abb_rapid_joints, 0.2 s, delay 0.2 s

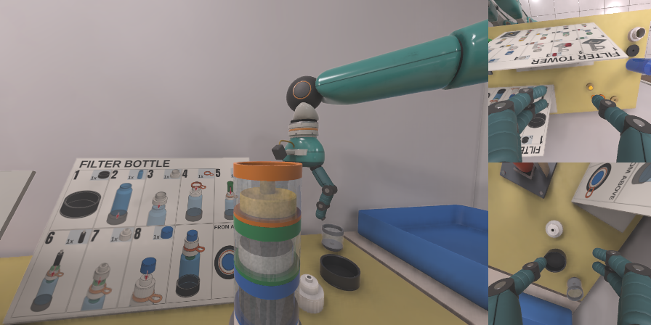R joints 101 60 -78 93 97 -85 25, 523 -180 164, 0 1 -100, 87 50 0, 69, tips 0 -44 145, 12 42 147, -12 43 147. L joints 111 103 -75 99 -69 104 106, 404 442 340, 0 -1 -100, 14 99 -1, 67, tips 0 43 145, 12 -42 146, -12 -42 147. Torso joints 452. Base. Camera 196 -12 281, 99 -13 -7, -13 -99 0
T_ROB_R: MoveAbsJ [100.7,59.6,-78.2,92.7,96.8,-85.1,24.7], vmax, fine, tool0;
T_ROB_R: g_MoveTo 69.0;
T_ROB_R: Set_thumb [0.0,-43.6,145.2];
T_ROB_R: Set_index [11.5,42.4,146.6];
T_ROB_R: Set_middle [-11.5,42.6,146.7];
T_ROB_L: MoveAbsJ [111.4,103.2,-75.2,99.2,-69.4,104.3,105.8], vmax, fine, tool0;
T_ROB_L: g_MoveTo 67.4;
T_ROB_L: Set_thumb [0.0,42.5,145.1];
T_ROB_L: Set_index [11.5,-42.0,146.2];
T_ROB_L: Set_middle [-11.5,-41.8,146.6];
Set_torso [451.5];
Set_base [0.0,0.0,0.0];

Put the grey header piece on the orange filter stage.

T_ROB_R: MoveAbsJ [97.8,61.3,-77.6,83.9,96.2,-84.9,11.4], vmax, fine, tool0;
T_ROB_R: g_MoveTo 68.8;
T_ROB_R: Set_thumb [0.0,-44.1,146.0];
T_ROB_R: Set_index [11.5,43.0,146.6];
T_ROB_R: Set_middle [-11.5,42.8,146.3];
T_ROB_L: g_MoveTo 67.9;
T_ROB_L: Set_thumb [0.0,43.1,145.1];
T_ROB_L: Set_index [11.5,-41.8,146.2];
T_ROB_L: Set_middle [-11.5,-42.5,146.5];
Set_base [-0.1,-0.2,0.0];
